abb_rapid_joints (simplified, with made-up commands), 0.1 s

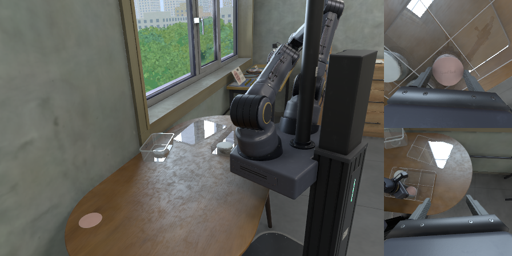R joints 71 9 28 95 14 57 -87, 398 -474 1064, 43 27 -86, 53 -84 0, 88. L joints -79 87 -41 85 52 46 -4, 332 -188 787, 0 0 -100, -42 -91 0, 79. Torso joints 548. Base. Camera -460 919 1398, 70 -61 -37, -68 -73 -6
T_ROB_R: MoveAbsJ [71.3,9.1,27.8,95.5,14.2,56.9,-87.3], v10, fine, tool0;
T_ROB_R: g_MoveTo 88.5;
T_ROB_L: MoveAbsJ [-79.3,87.3,-41.2,84.6,51.5,45.8,-3.8], v10, fine, tool0;
T_ROB_L: g_MoveTo 78.6;
Set_torso [548.4];
Set_base [0.0,0.0,0.0];

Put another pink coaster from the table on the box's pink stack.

T_ROB_L: MoveAbsJ [-79.3,87.3,-41.2,84.7,51.6,45.7,-3.9], v10, fine, tool0;
T_ROB_L: g_MoveTo 88.2;
Set_base [-0.2,-0.1,0.0];
